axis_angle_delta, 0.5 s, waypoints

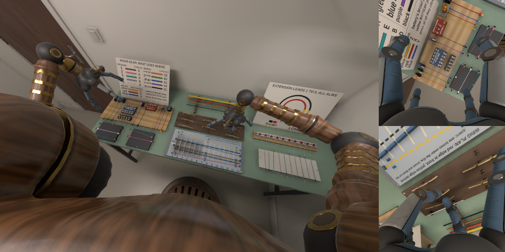R 589 -137 878, -1 1 -100, 96 27 -1, 8, tips 0 -14 179, 145 0 159, 0 14 179, -145 0 157. L 520 633 1063, 21 -27 -94, -37 -91 18, 195, tips 0 110 179, 110 0 179, 0 -110 179, -110 0 179. Base. Camera 100 19 1634, 48 13 -87, 25 -97 0

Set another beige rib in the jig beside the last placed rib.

right position: 3.7 -3.2 -0.2; rotation: -0.03 -0.03 -1.00 14.2; gripper: 0.8; thumb: 0.0 0.0 0.0; index: 0.2 0.0 -0.1; middle: 0.0 0.1 0.0; ring: -0.1 0.0 0.0
left position: 0.0 0.0 0.0
base: 0.1 0.0 0.0
